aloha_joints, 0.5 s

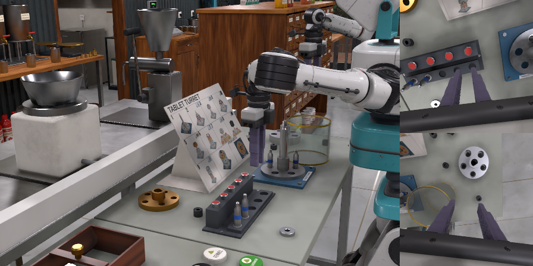R joints 118 73 -94 117 -71 106 -118, 358 -335 249, 0 0 -100, -26 -97 0, 54. L joints 113 53 -112 123 99 -79 62, 374 213 125, 1 0 -100, -9 -100 0, 23. Torso joints 341. Base. Camera -76 1468 614, 43 -85 -29, -89 -45 -2
[1.967, 0.923, -1.963, 2.155, 1.726, -1.381, 1.083, 0.18, 2.065, 1.267, -1.643, 2.045, -1.247, 1.857, -2.060, 0.42, 0.341, 0.000, 0.000, 0.000]

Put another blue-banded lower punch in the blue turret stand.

[1.999, 1.340, -1.988, 2.181, 1.644, -1.513, 0.784, 0.18, 2.066, 1.266, -1.643, 2.046, -1.248, 1.858, -2.058, 0.42, 0.341, 0.000, 0.000, 0.000]
